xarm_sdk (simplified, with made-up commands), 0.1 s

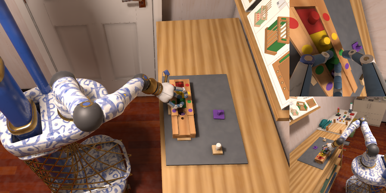R 547 -130 75, 74 -9 -67, 22 -90 37, 25, tips 0 -20 147, 17 10 146, -18 10 147. Base. Camera 203 -817 1093, 14 59 -79, 95 -31 -6
arm.set_servo_cartesian([546.9, -130.0, 75.3, 151.1, -39.9, 33.5])
arm.set_gripper_position(147)
arm.move_thumb(0.0, -20.2, 147.1)
arm.move_index(17.2, 10.2, 146.3)
arm.move_middle(-17.7, 10.4, 146.6)
base.move(0.0, 0.0, 0.0)

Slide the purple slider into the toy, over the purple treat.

arm.set_servo_cartesian([546.8, -130.8, 76.2, 151.1, -39.9, 33.5])
arm.set_gripper_position(151)
arm.move_thumb(0.0, -21.3, 146.6)
arm.move_index(18.1, 10.7, 146.3)
arm.move_middle(-18.0, 10.5, 147.1)
